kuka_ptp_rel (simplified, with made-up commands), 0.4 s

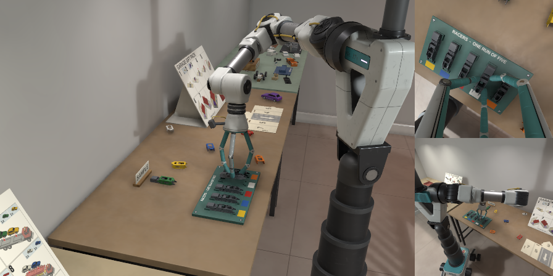R joints 47 85 -76 129 -106 61 -19, 284 -266 43, 3 18 -98, -44 -88 -18, 28, tips 0 -17 200, 19 12 200, -19 12 200. Torso joints 387. Base. Camera 641 972 746, -19 -89 -41, -98 19 3

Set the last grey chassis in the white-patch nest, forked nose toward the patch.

PTP_REL {A1 -0.26, A2 -0.06, A3 -0.19, A4 -0.51, A5 0.55, A6 -0.48, A7 -0.68}
GRIP(13.8)
